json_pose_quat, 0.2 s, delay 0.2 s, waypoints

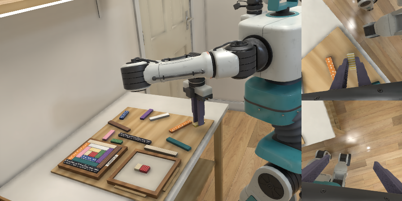R 316 -197 251, 0 0 -100, 0 -100 0, 128. L 283 195 59, 1 0 -100, -99 12 -1, 21. Camera -473 916 669, 75 -50 -43, -59 -80 -11
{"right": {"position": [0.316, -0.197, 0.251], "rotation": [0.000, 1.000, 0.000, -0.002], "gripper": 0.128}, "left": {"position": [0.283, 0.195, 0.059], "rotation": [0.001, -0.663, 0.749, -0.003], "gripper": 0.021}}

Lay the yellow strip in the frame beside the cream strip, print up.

{"right": {"rotation": [0.001, 1.000, -0.004, -0.001]}, "left": {"position": [0.280, 0.262, 0.070], "rotation": [0.000, -0.824, 0.566, 0.000], "gripper": 0.016}}
